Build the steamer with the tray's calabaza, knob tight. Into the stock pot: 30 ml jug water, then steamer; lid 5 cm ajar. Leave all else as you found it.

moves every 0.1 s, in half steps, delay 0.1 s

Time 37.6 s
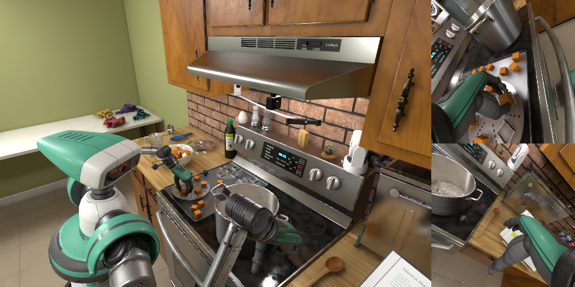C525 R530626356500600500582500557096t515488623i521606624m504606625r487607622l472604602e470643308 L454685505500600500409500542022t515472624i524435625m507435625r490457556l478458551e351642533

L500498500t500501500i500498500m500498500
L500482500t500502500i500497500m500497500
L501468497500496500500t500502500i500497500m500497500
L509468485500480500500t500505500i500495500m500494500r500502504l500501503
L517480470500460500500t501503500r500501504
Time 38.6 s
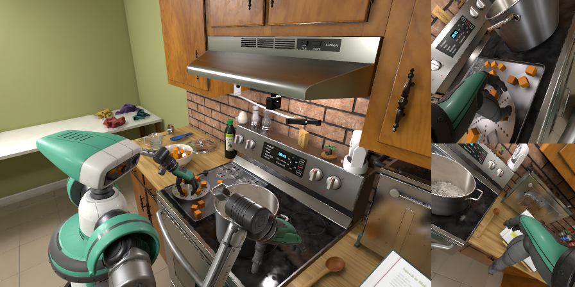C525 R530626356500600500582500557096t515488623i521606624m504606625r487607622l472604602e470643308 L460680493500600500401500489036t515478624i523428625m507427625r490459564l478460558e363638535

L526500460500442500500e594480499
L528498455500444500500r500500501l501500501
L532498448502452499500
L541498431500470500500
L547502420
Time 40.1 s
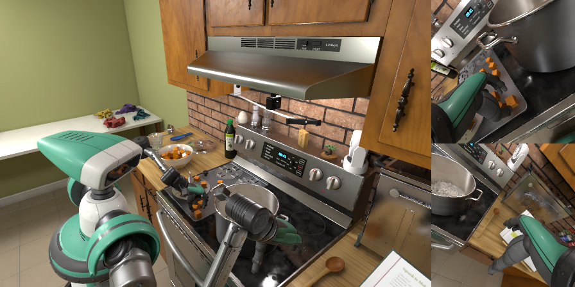C525 R530626356500600500582500557096t515488623i521606624m504606625r487607622l472604602e470643308 L473686472500600500415500447036t515478624i523428625m507427625r490459566l479461559e401635528

L497532499499498498500
L498520501
L500508500
hold
hold
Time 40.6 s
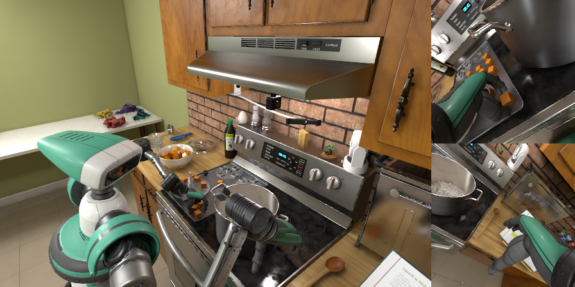C525 R530626356500600500582500557096t515488623i521606624m504606625r487607622l472604602e470643308 L473690472501600500416501446036t515478624i523428625m507427625r490459566l479461559e401638528

L500502500t500498500i500503500m500503500
L500504500t500496500i500505500m500505500
Li500505500m500505500
Lt500497500i500505500m500505500
Lt500497500i500504500m500504500
L500496500t500497500
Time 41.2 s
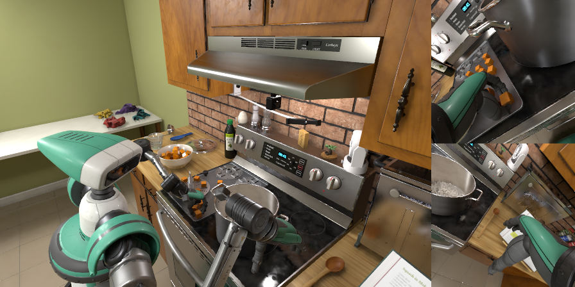C525 R530626356500600500582500557096t515488623i521606624m504606625r487607622l472604602e470643308 L473691472501600500416501446026t515474624i523434625m507434626r490459566l479461559e402638528

L500482500t499500500i500501500
L498462501t501490497i499505498m499506497r500500499l500500499
L498432501t502479494i499510497m499510496r500500497l500500497e497468497
L497410503t502476492i499512496m499511495e489456500
L489406520500508500500r500500497l501500497e465460509
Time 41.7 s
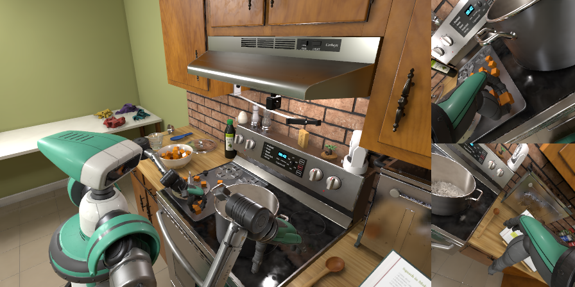C525 R530626356500600500582500557096t515488623i521606624m504606625r487607622l472604602e470643308 L473681472501600500416501446021t515472624i523436625m506436625r490459564l479461557e400632528

L474420540501516502500m500512496r500500497
L460450566501520502500t502479493m500511496l500499498
L448480585500522500500t502480494i498511497m500510496r500500497l500500498
L442498594498524501500t501483495i498510497m499509496l500500498
L440500595498526501500t501485496i498508498m499508497r500499497l500499498
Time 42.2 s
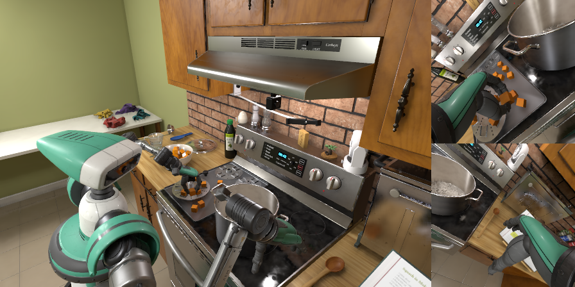C525 R530626356500600500582500557096t515488623i521606624m504606625r487607622l472604602e470643308 L464667487501600500408501460021t515472624i524436625m506436625r490460559l479460554e375633535

L442500594500524500500t501487497i499507498m500507498l500499498
L443500594501524502500t501488497m500506498
L443500594501524502500t501489497i500506498r499499499l500499499
L446508590501524502500t501490497m500505498r499499499
L458538567500518500500i499505499
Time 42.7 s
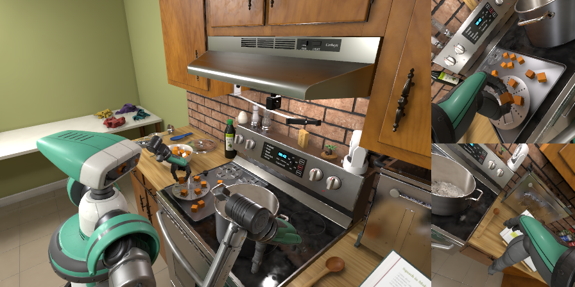C525 R530626356500600500582500557096t515488623i521606624m504606625r487607622l472604602e470643308 L449668511500600500402500481022t515473624i524437625m506436625r490458557l478459551e344639531

L476566539500514500500t501488497r500499499
L490568516t501485496i499507498m499507497
L498550505t501484496i499508498
L500526500m500508497
hold
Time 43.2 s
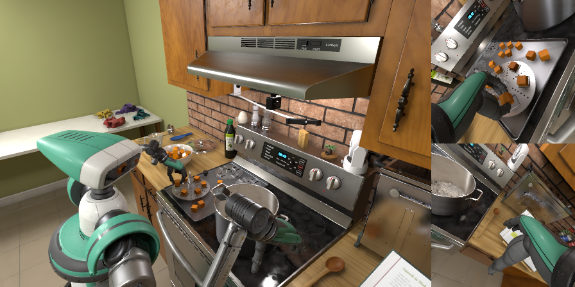C525 R530626356500600500582500557096t515488623i521606624m504606625r487607622l472604602e470643308 L445681519500600500401500489021t515473624i524437625m506436625r490457556l478458551e337641528

hold
Lt501486497m499507498
Lt501487497i499507498m499506498
Lt501488497i499506498
L500500500t500490497i499505498m500505498
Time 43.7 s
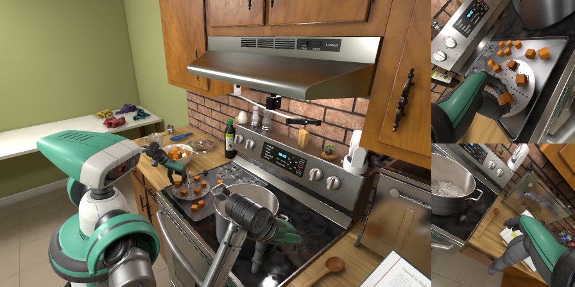C525 R530626356500600500582500557096t515488623i521606624m504606625r487607622l472604602e470643308 L444681519500600500401500489022t515473624i524437625m506436625r490457556l478458551e337641528

L501508502t500491498m500504499
L500516504500498500500t500492498i500504499
L499520503t501488497i500506499m500505498
L501516502t501487497m500506498
L500510500i499506498
